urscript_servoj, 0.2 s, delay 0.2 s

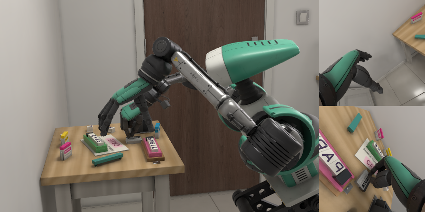R joints 142 62 -99 128 70 -78 39, 558 -192 34, 12 -31 -94, 93 37 0, 0, tips 15 41 123, 18 53 125, 6 44 68, -10 41 60, -21 40 54. L joints 151 67 -83 107 91 -95 38, 547 282 200, 0 1 -100, -100 1 0, 96, tips 15 12 123, 21 -106 124, 4 -106 125, -13 -107 122, -28 -104 102. Torso joints 45. Camera 508 1273 501, -4 -97 -24, -100 5 -3
servoj([2.4866, 1.0902, -1.7352, 2.2272, 1.2288, -1.3677, 0.6865]) # right
rq_move(255) # right
set_thumb([0.015, 0.041, 0.123]) # right
set_index([0.018, 0.053, 0.125]) # right
set_middle([0.006, 0.044, 0.068]) # right
set_ring([-0.010, 0.041, 0.060]) # right
set_little([-0.021, 0.040, 0.054]) # right
servoj([2.6287, 1.1755, -1.4415, 1.8602, 1.5828, -1.6666, 0.6705]) # left
rq_move(0) # left
set_thumb([0.015, 0.012, 0.123]) # left
set_index([0.021, -0.106, 0.124]) # left
set_middle([0.004, -0.106, 0.125]) # left
set_ring([-0.013, -0.107, 0.122]) # left
set_little([-0.028, -0.104, 0.102]) # left
set_torso([0.045])

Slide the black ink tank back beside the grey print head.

servoj([2.4696, 1.1495, -1.6919, 2.1857, 1.3454, -1.3232, 0.6914]) # right
rq_move(124) # right
set_thumb([0.015, 0.002, 0.124]) # right
set_index([0.015, 0.091, 0.127]) # right
set_middle([0.006, 0.044, 0.072]) # right
set_ring([-0.010, 0.041, 0.064]) # right
set_little([-0.021, 0.040, 0.057]) # right
